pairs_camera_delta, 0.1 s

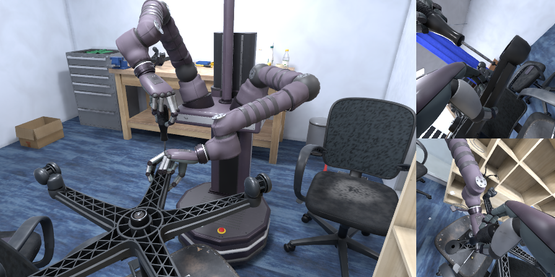R -140 -59 869, 0 91 42, 77 27 -58, 27, tips 8 20 139, 24 59 140, 6 64 140, -9 37 57, -23 36 52. L -155 140 876, -57 82 6, 82 56 14, 44, tips 15 -9 140, 24 -67 142, 5 -70 141, -9 -36 58, -23 -36 52. Camera 1370, 0 -91 -41

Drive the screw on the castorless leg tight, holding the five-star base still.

R: position x=-3 y=+1 z=+1 rotation rx=-0.8 ry=+29.6 rz=+13.3 grip=-15 thumb thumb_x=+11 thumb_y=+25 thumb_z=-6 index index_x=-2 index_y=-12 index_z=-4 middle middle_x=-1 middle_y=-13 middle_z=-5 ring ring_x=+0 ring_y=+0 ring_z=+0 little little_x=+0 little_y=+0 little_z=+0 | L: position x=+0 y=-1 z=-1 rotation rx=-0.1 ry=+0.1 rz=-0.1 grip=-15 thumb thumb_x=-1 thumb_y=-31 thumb_z=-7 index index_x=-2 index_y=+14 index_z=-4 middle middle_x=-1 middle_y=+16 middle_z=-5 ring ring_x=+0 ring_y=+0 ring_z=+0 little little_x=+0 little_y=+0 little_z=+0
